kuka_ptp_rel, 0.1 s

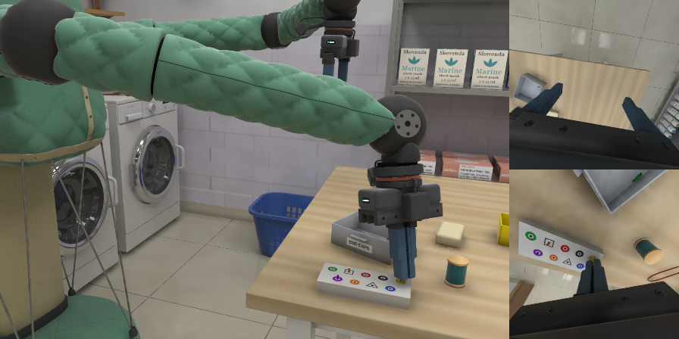R joints 94 24 -110 54 -92 72 -103, 1077 -276 839, 18 -18 -97, 71 71 0, 2. L joints 96 34 -85 90 95 -98 56, 853 125 1046, 0 0 -100, 0 100 0, 110. Torso joints 586. Camera 1122 -904 1157, -40 87 -28, 91 42 1

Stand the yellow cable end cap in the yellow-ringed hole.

R: PTP_REL {A1 -0.09, A2 -0.06, A3 0.00, A4 -0.10, A5 -0.02, A6 -0.06, A7 -0.02}
R: GRIP(4.7)
